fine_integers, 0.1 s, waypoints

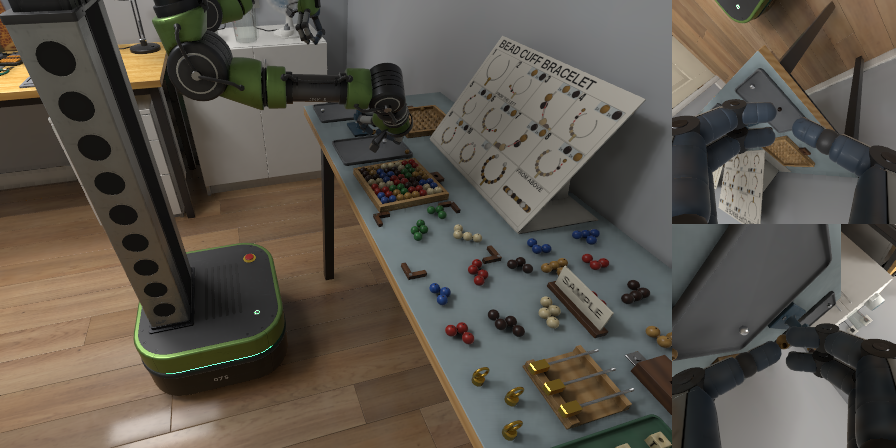R 526 -129 867, -4 82 -57, -78 33 53, 3, tips 0 -11 129, 12 10 131, -12 8 131. L 474 342 961, 0 -50 -87, 71 61 -35, 13, tips 0 15 130, 12 -15 131, -12 -14 131. Base. Camera 190 -990 1308, 20 75 -63, 97 -26 0
52610,-12855,86677,-11037,22461,12006,314,0,-1095,12927,1152,1031,13133,-1151,827,13078,47392,34232,96135,10957,26412,-7060,1252,0,1535,12961,1151,-1456,13118,-1152,-1399,13060,0,0,0

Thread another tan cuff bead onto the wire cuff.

53833,-9076,92958,-11067,22361,12027,188,0,-979,12910,1152,872,13110,-1151,838,13072,47341,34323,96069,10989,26353,-7106,1219,0,1542,12956,1151,-1493,13115,-1151,-1315,12994,109,16,0
